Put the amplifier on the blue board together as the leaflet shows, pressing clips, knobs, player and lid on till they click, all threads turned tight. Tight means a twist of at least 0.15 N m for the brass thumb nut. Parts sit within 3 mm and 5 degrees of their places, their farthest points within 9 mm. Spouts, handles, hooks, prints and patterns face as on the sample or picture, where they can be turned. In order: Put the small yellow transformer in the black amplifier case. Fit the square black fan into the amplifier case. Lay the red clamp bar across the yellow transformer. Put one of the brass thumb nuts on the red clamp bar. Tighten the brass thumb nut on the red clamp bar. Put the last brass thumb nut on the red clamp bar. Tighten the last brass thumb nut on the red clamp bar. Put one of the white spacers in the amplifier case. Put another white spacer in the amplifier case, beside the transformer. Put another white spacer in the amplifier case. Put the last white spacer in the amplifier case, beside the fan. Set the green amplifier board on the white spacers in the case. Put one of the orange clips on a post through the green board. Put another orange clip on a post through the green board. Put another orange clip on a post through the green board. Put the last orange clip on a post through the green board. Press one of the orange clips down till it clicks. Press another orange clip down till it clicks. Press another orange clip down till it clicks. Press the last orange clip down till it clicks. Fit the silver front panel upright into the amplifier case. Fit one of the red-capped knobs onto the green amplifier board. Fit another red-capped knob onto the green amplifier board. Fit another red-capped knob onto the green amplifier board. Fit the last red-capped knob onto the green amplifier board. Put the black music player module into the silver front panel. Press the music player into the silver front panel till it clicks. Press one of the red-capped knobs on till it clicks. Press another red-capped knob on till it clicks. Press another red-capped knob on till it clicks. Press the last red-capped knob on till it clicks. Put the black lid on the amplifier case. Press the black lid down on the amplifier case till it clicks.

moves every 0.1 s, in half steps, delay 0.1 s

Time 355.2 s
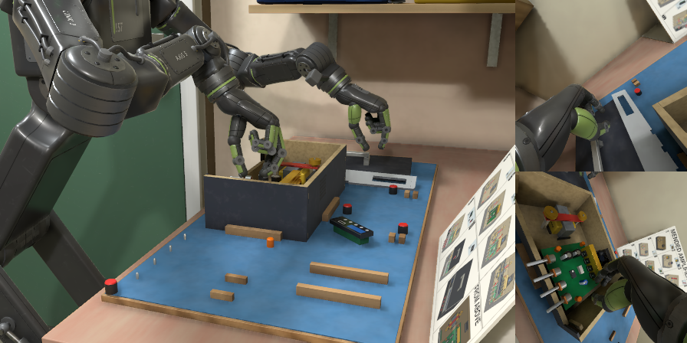C516 R500562482495597476599507510021t515529625i524565626m506565625r490541566l479540559e450519420 L562569549518598494407519533008t515469624i516436625m506456574r490460566l479461560e483538620

R542450476520530491500
R531464466520532491500
R522476461519532493500
R511488453521532493500
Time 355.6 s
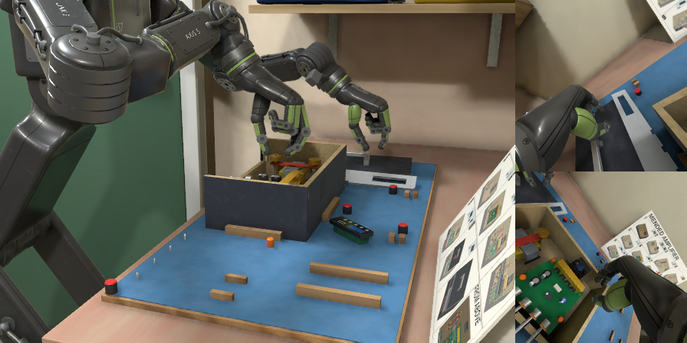C516 R508554476497600491599502487021t515529625i524565626m506565625r490540566l478539559e447516417 L562569549518598494407519533008t515469624i516436625m506456574r490460566l479461560e483538620

R503496448521532491500
R492510442520532491500
R482524441519532493500
R475548448517528494500
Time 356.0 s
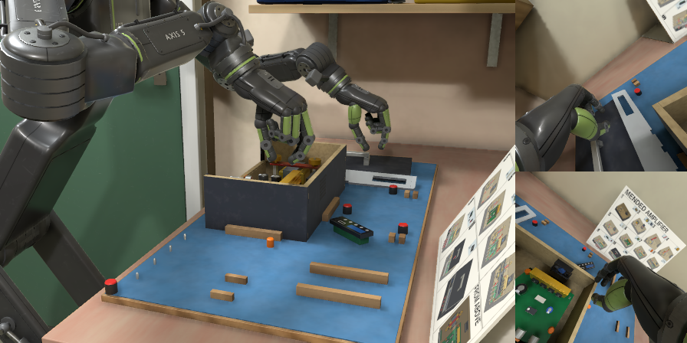C516 R507557464503600507593500463021t515529625i524565626m506565625r490540566l478539559e434514411 L562569549518598494407519533008t515469624i516436625m506456574r490460566l479461560e483538620

R474570458515526494500
R478586471511518495500e456506494
R486588484507512497500e476514501
R493572495504506499500
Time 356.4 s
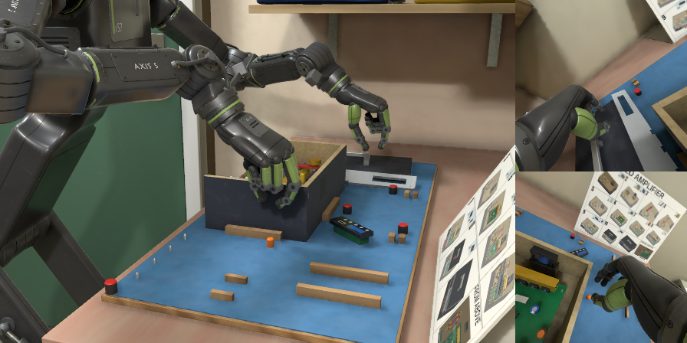C516 R503574458508599515587501451021t515529625i524565626m506565625r490540566l478539559e424515409 L562569549518598494407519533008t515469624i516436625m506456574r490460566l479461560e483538620

R496552501
R496526501
R498506502
hold
